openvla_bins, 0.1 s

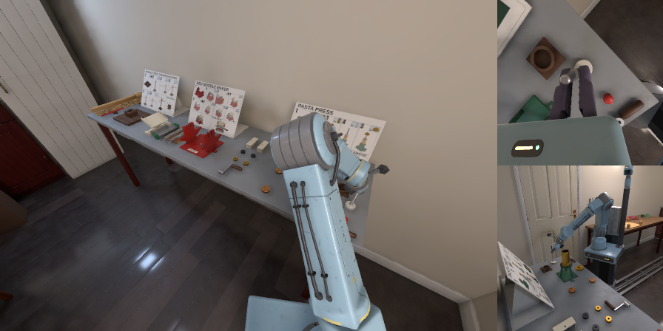R 432 97 699, 56 44 70, 39 60 -70, 10. Base. Camera 641, 0 -76 -65

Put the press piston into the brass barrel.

127 123 123 128 128 128 2 128 128 128
